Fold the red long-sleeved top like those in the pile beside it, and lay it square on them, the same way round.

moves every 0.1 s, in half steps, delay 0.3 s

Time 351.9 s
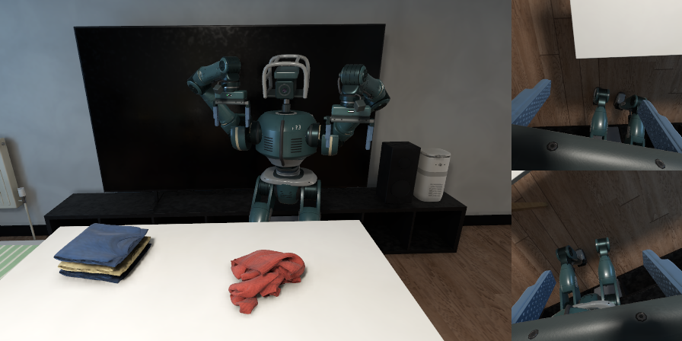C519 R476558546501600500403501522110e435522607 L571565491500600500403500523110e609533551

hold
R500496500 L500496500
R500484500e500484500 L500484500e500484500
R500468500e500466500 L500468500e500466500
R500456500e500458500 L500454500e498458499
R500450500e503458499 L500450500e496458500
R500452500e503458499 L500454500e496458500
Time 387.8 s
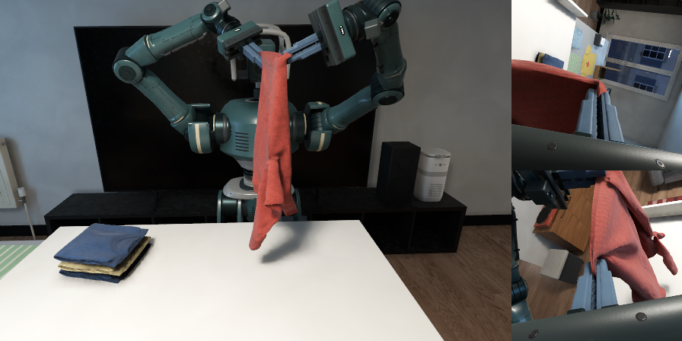C519 R506498453562552442422539452003e405501499 L514496415411539477460408498004e592518482

R499468502500502496500 L500474500500496504500
R497484501 L500486500
R499494502
hold
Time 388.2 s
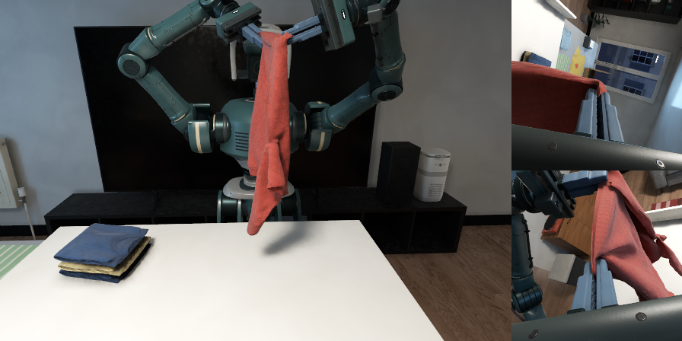C519 R506489454563550441423543454003e407498501 L514488416410534473465406496004e591515483

hold
hold
hold
hold
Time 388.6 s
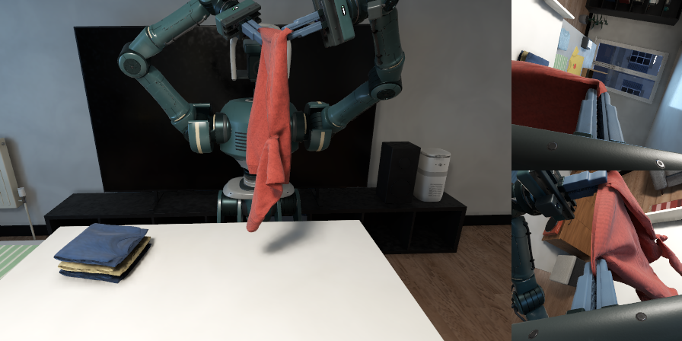C519 R506488454563550441423543454003e407498501 L514487416410534473466406496004e590515484

hold
hold
hold
hold
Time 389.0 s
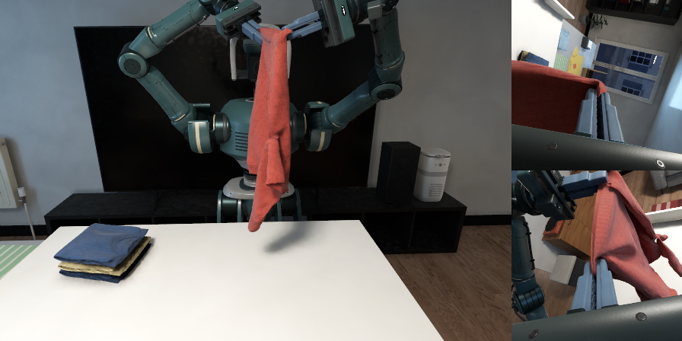C519 R506488454563550441423543454003e407498501 L514487416410534473466406496004e590515484

hold
hold
hold
hold
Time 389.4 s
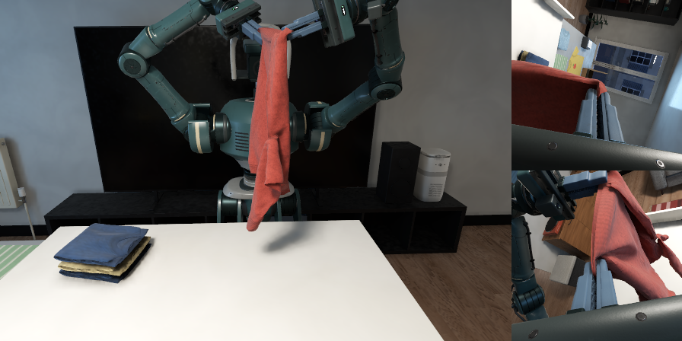C519 R506488454563550441423543454003e407498501 L514487416410534473466406496004e590515484

hold
hold
hold
hold
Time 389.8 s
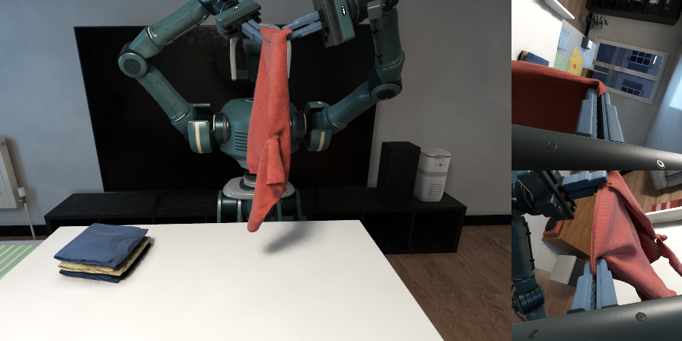C519 R506488454563550441423543454003e407498501 L514487416410534473466406496004e590515484

hold
R488500500500502500500 L488502498
R477500500502504501500 L474504497498498499500
R464502502501506503500 L461504496494498499500
R455504502500506504500 L451506497492500498500
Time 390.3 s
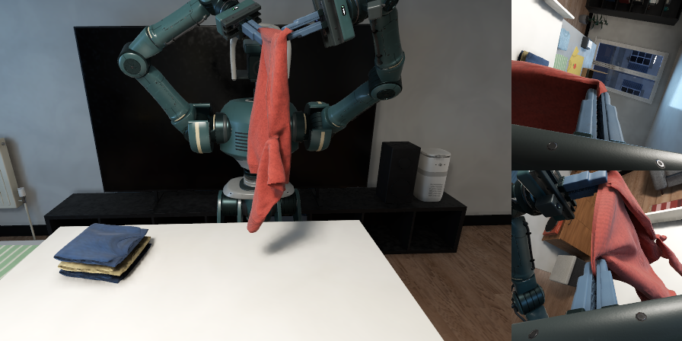C519 R505488454563550440422543454003e407498501 L513487416410534473466406496004e590515483

R452504503501506505500 L445508496495500497500
R451506502502508504500 L446508494495498497500
R451508502502508504500 L447508495492498498500
R453508501501508505500 L446510497492500498500e476490498
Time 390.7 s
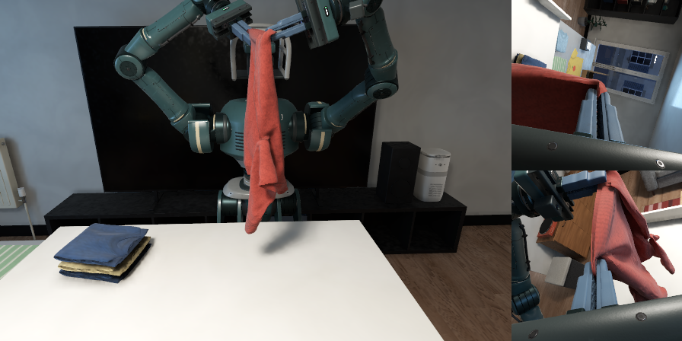C519 R496489455559553439419541458003e402500503 L503488416411534471464407500004e586514482

R455508502501508505500e479518500 L446512497492500498500e474490497
R455510502501508505500 L448512498492500498500
R454510499501508505500 L449514496493498496500
R455510502501508505500 L449514496493498496500
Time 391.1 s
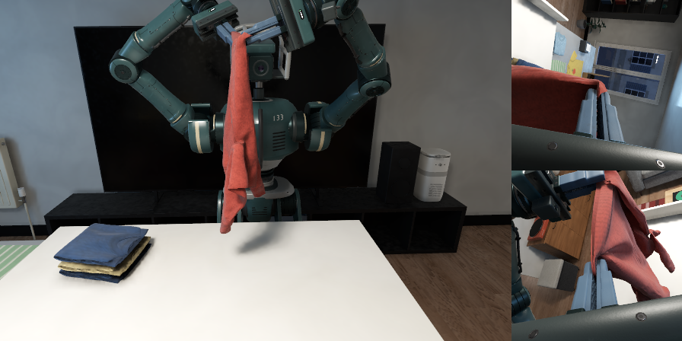C519 R486490455554555436416539463003e397504505 L491489416411534469463407505004e580512481

R454512504503508506500 L446514497492500498500
R450514503505508507500 L442518497492500498500
R448518502506510510500e482520499 L440520496492498498500
R446522501506510510500 L437522497491498495500
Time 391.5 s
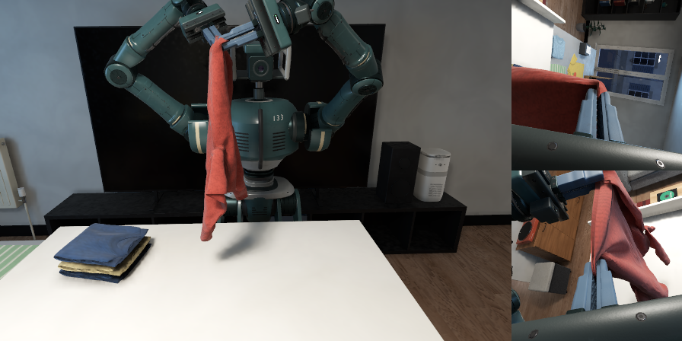C519 R476493455548559434412537469003e393507506 L480492416412534467461408509004e574511480

R449524501504510509500 L439524498491498495500
R451526502504510509500 L444528498492498498500
R457528503507510508500 L450530499492500498500
R464530502507510508500 L460532498490500497500
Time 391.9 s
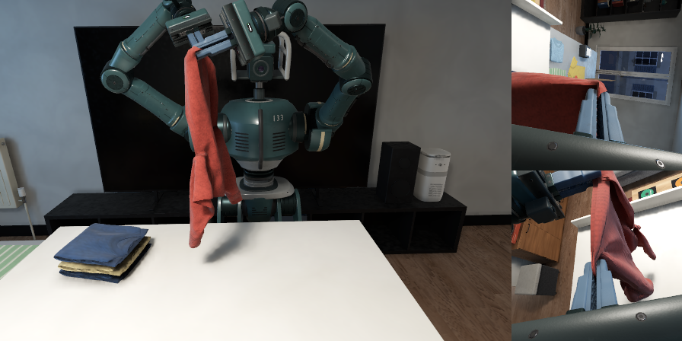C519 R465497455539564434408532476003e389511507 L466496416413534464459410514004e565511478

R473532503506510510500 L471534498491500495500
R482534503504508509500 L482536499493498496500e497496501
R492540502504506509500 L493542500496498495500
R501548503505504507500 L502548501500500496500
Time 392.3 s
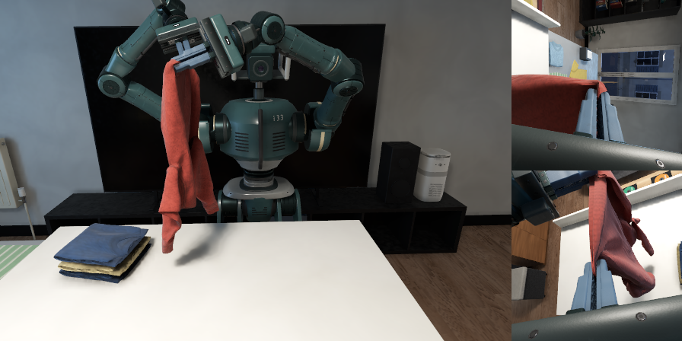C519 R457503456530569435405527485003e386514508 L457503416414534463457412519004e561512477

R505554503505502507500 L505556499501500494500
R508558502505502507500e495508501 L507560500501500494500
R510558503505502507500e496504502 L509562500503500495500
R511558504505502507500 L512560500503500495500
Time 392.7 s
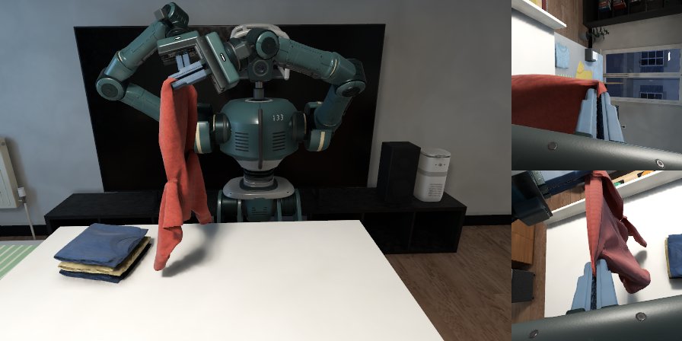C519 R457513456524573436403522488003e384517508 L456513416415537462454414520004e563513477

R512556502504502505500 L512556500504500493500
R515552502502500504500 L514552499506502494500
R521548503 L521550500506502494500
R526546503502500501500 L527550501505502496500
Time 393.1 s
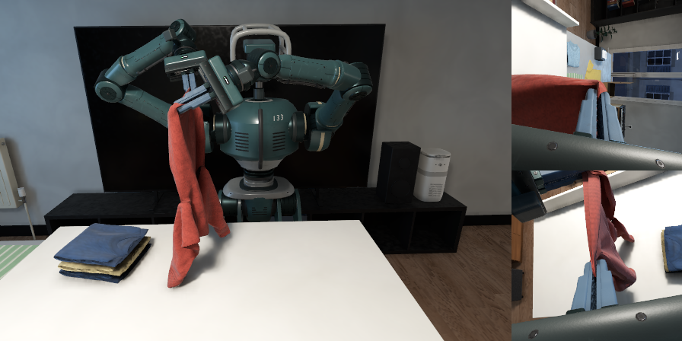C519 R459526457519576438402517491003e383518507 L458525417417541463451415518004e567515476

R530546503 L530548501505502496500
R533546503 L532548500506502494500e526512499
R535546504502500501500 L537548500506502494500
R536544505e521484484 L537546503507504495500
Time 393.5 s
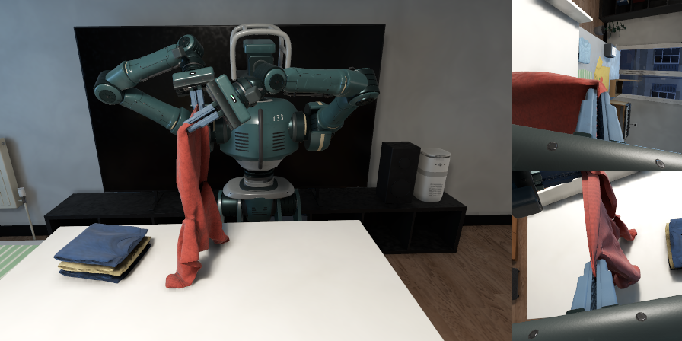C519 R464536457519577439402517491003e384518504 L463535417417545466448416515004e572519474

R537544503e522484485 L540546502507504495500
R537544503503498499500e524488479 L538544501506502494500
R536544505e526488475 L538546501506502494500
R535544504e530488476 L538546501505502496500
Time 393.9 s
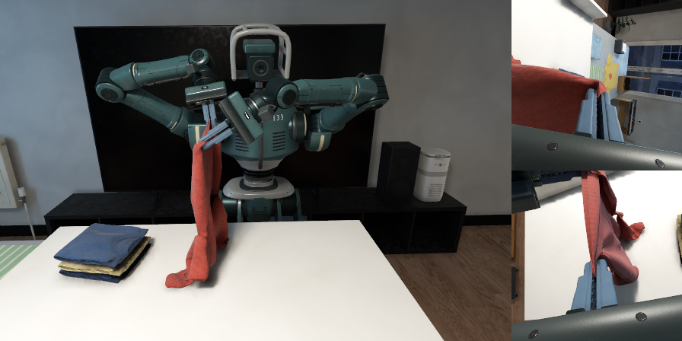C519 R472546457518578440402516491003e388516500 L471545417418549471446417512004e579523473

R536544502e530488476 L537546503505502496500
R536542502 L536544502505502496500
R535544504501500498500 L534544501505502496500
R536544505 L536544502505502496500
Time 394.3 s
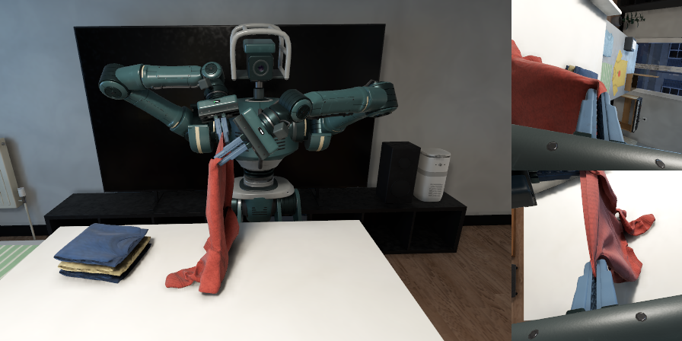C519 R480555457519579441402517491003e394513495 L479555418419553474443418510004e586527474

R536542505501498498500 L537544503505502496500
R536542505501498498500 L537542503505502496500
R536542505501498498500 L536542502505502496500
R536542505502498497500e541494477 L536540502505502496500
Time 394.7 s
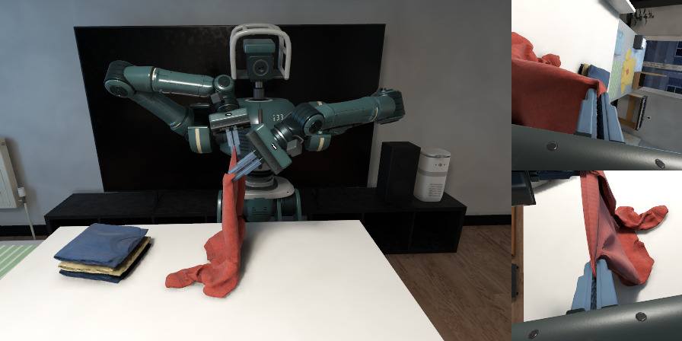C519 R488564458520579441402518491003e402512488 L487564418420556477441419508004e592533474

R537542503e544496475 L537540503505502496500
R537540503 L538540501504502498500
R539540504501498498500 L538542501504502498500
R538540506 L537538503505502496500
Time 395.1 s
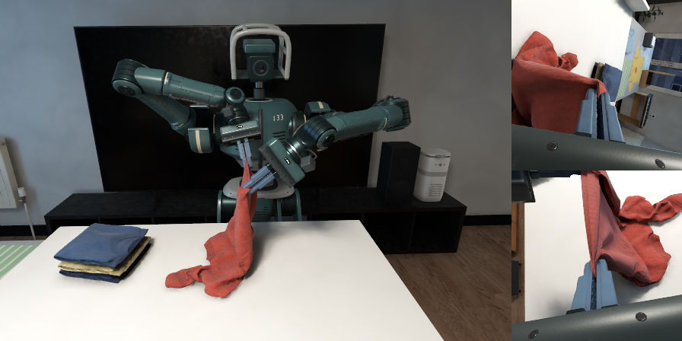C519 R496573458522579442402520490003e411511482 L495573418422559480439421506004e597538475

R529532505499500497500 L530528503e514506508
R521524503 L520520502502500497500
R510514503 L512512500501500498500
R503504502
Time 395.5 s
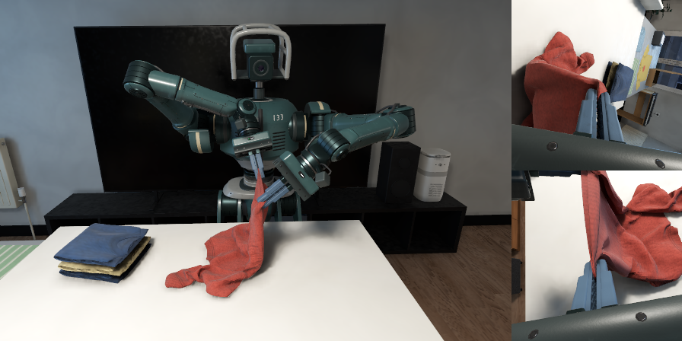C519 R504580458523578442403521490003e421512476 L503581419422561483438422504004e602542477

hold
hold
hold
hold
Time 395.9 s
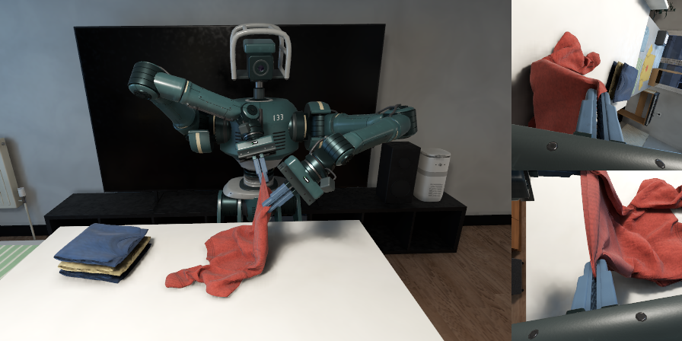C519 R505582459523578442403521490003e423512475 L504582419423561483437422504004e603543478

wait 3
R493492500502500501500 L494490499
R487482499 L488480498497498501500
R479470500 L479470497
R474462501501500503500 L473464499496498502500
R472460500 L473458499496498502500
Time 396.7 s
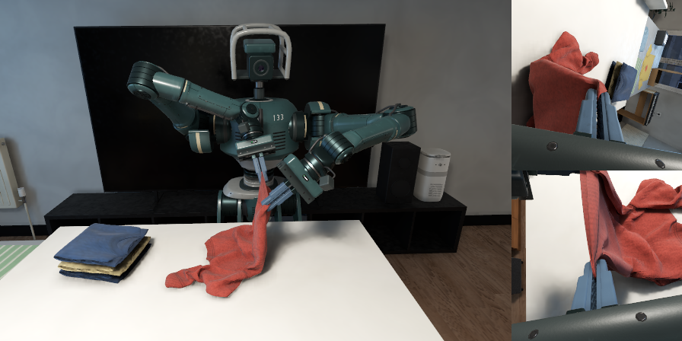C519 R504580458523579443403521490003e421512476 L503580419423561482438422504004e602542477

R472460500502502504500 L473458499496500502500
R472458500e467490530 L473458499495498501500
R472458500501500503500e467492530 L473460499495498501500
R474460501501500503500e470496524 L472460500496498502500
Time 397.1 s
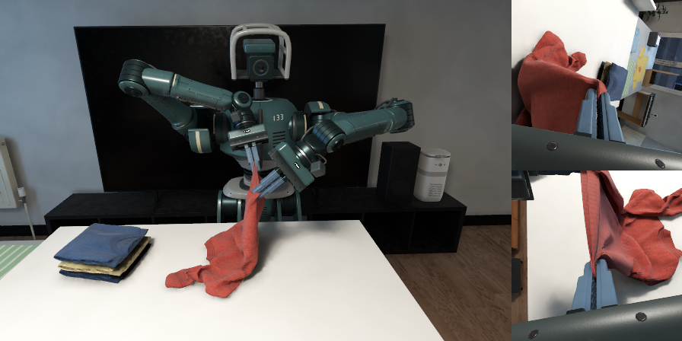C519 R498572458522580444402520490003e413511481 L497571419422559481439421506004e598538476

R474460501501502503500 L473458499495498504500
R474458501501502503500 L475458499
R474458501502500504500 L477458500496498502500
R474460501 L474460501495498501500e480470502
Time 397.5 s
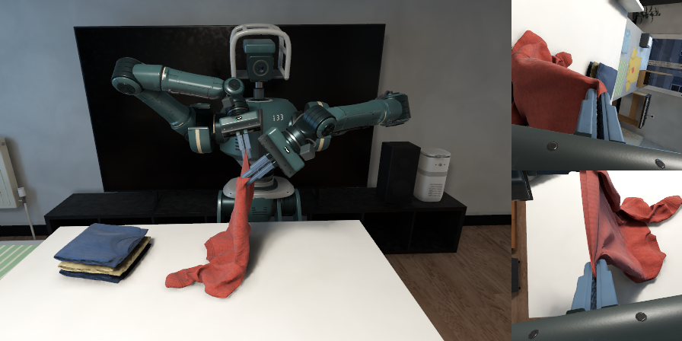C519 R492563459520581445402518491003e406510487 L491562419421557477441420508004e595533476

R475460499501502503500 L475460499495498501500
R476458502 L475458499496498502500
R476458502501500503500 L477458500496498502500
R476456502501500503500 L476456502496500502500
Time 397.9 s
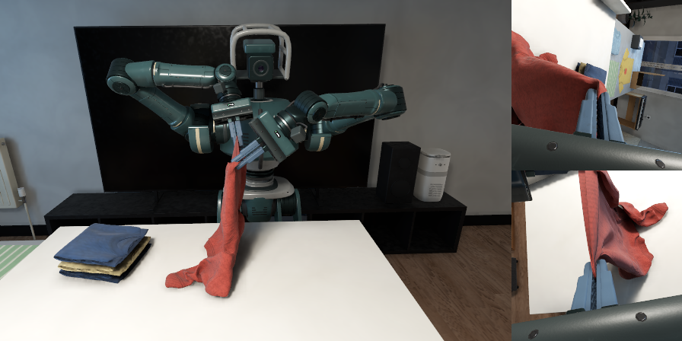C519 R486553459518582446402516491003e401510491 L485553419420555475442419509004e590527476

R476454502501502503500e488492521 L476452502
R476450505501502503500e492490523 L476450505499498502500
R475448507501502503500e492492518 L476448505498498503500
R475446507501500503500e495494518 L475446507496500502500
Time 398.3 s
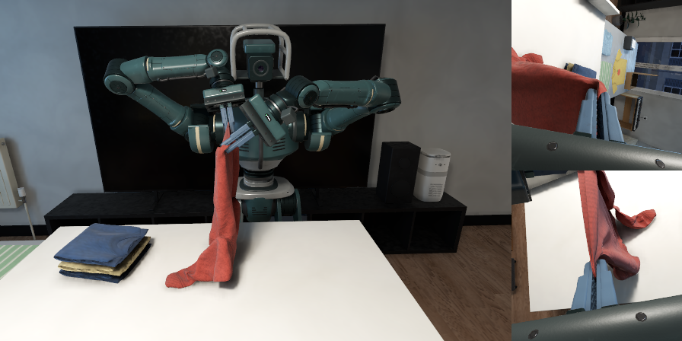C519 R481544459517582446401515492003e397510496 L480543420419553474443419511004e586523476

R476446505501500503500e496492516 L476446505
R477446508501502503500e498490515 L475446507497498501500
R478446510e501490514 L476448509498498503500
R477448512501500503500e501492514 L478450510498500503500
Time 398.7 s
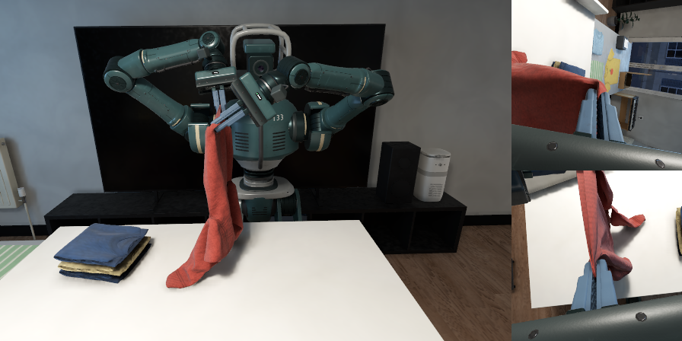C519 R475532461515583447401513492003e395508500 L475531421419551472444418511004e580518477

R477452512502500504500e501490514 L478452510
R477458512 L478456510497498501500
R479464513 L479462513496498502500
R479468516501502503500 L480470514
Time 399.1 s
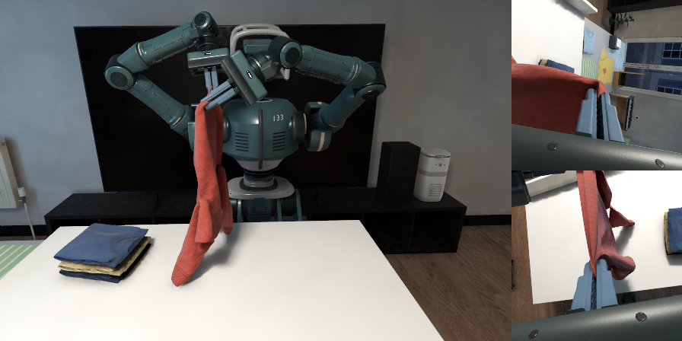C519 R470520463514584448401511492003e395506503 L470520424418550472445417512004e575513479

R481476517 L479478516499500502500
R480484519503500502500 L478486518499500502500
R480490523507500504500 L479492520
R480496530511500504500 L481498529503502499500
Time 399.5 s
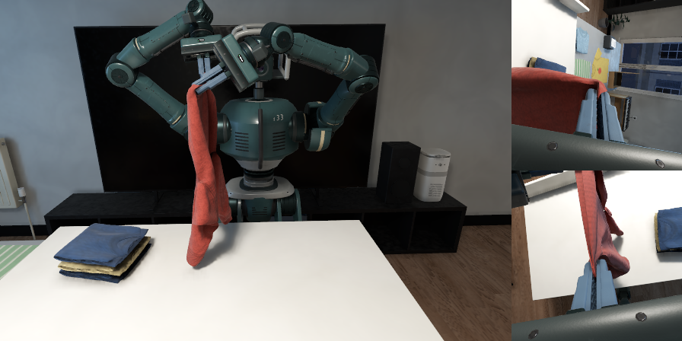C519 R466513467512585448401510493003e395505505 L465513427418548470447416513004e571509480

R483500538514500503500 L484500537e496482516
R482500547514502503500 L483500546503502499500
R482500552514502503500e495496518 L482500552505502499500
R485500542512500502500e495496518 L485500542505502499500
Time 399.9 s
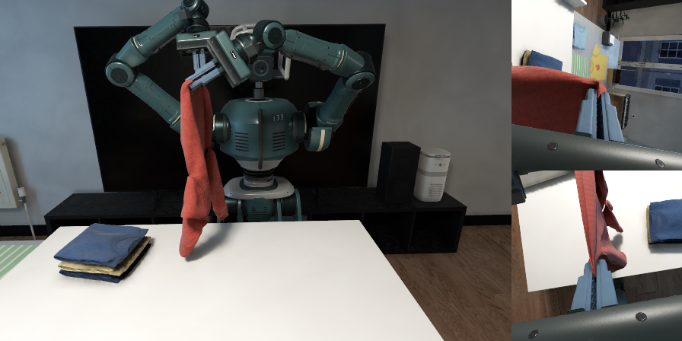C519 R462512473510589455401508493003e394506507 L461512433417548471447416512004e570506483

R489500531510500503500 L489500531
R496500516 L496500516
L500500504
hold
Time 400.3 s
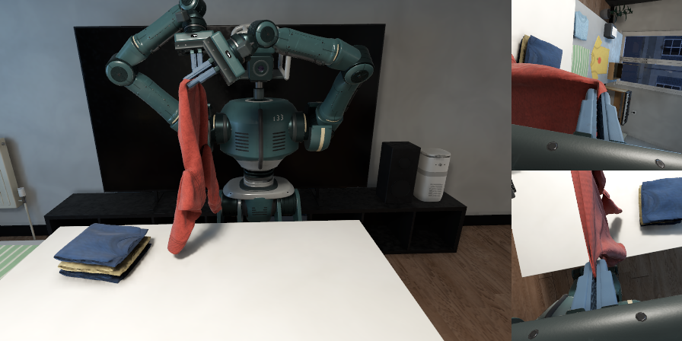C519 R458512483508593463400507495003e393505510 L458512443417550474446416510004e569503486

hold
hold
hold
hold
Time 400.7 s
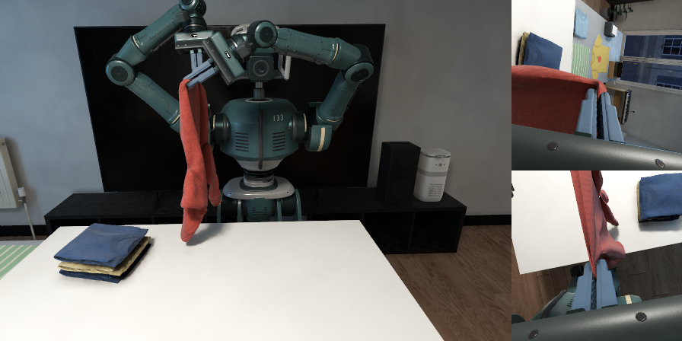C519 R458512483508593464400507495003e393505510 L458512444417550474446416510004e570503486

hold
hold
hold
hold
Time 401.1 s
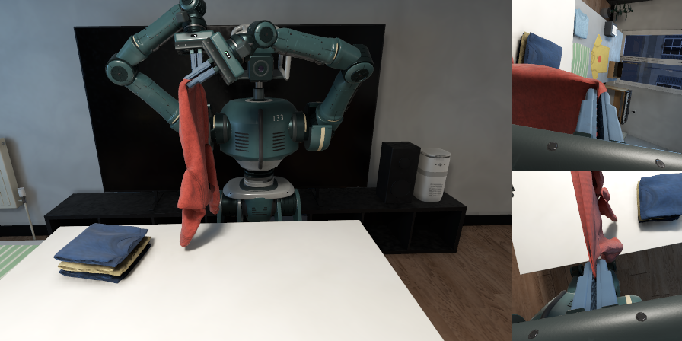C519 R458512483508593464400507495003e393505510 L458512444417550474446416510004e570503486

hold
hold
hold
hold
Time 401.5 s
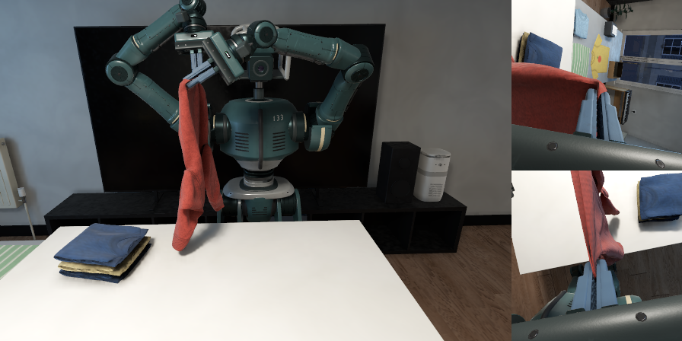C519 R458512483508593464400507495003e393505510 L458512444417550474446416510004e570503486

hold
hold
hold
hold
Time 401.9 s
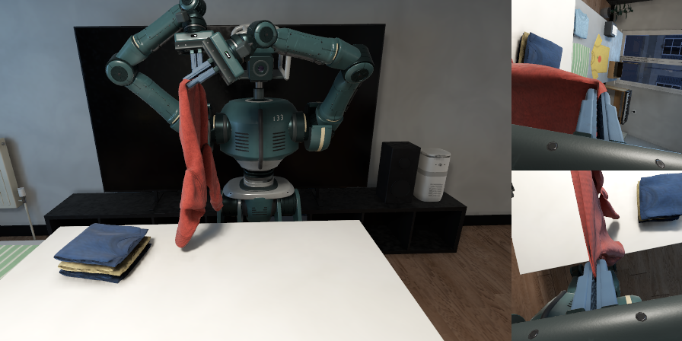C519 R458512483508593464400507495003e393505510 L458512444417550474446416510004e570503486

hold
hold
hold
hold
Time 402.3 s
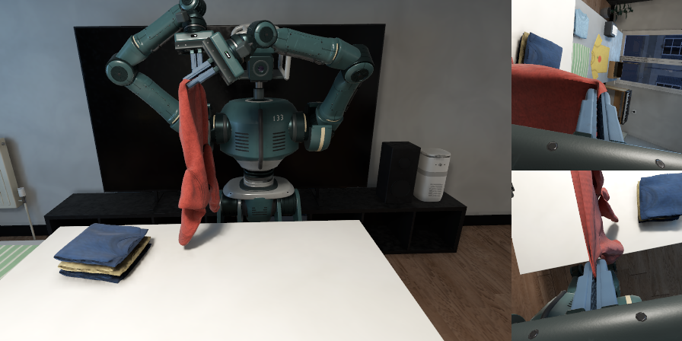C519 R458512483508593464400507495003e393505510 L458512444417550474446416510004e570503486

hold
hold
hold
hold
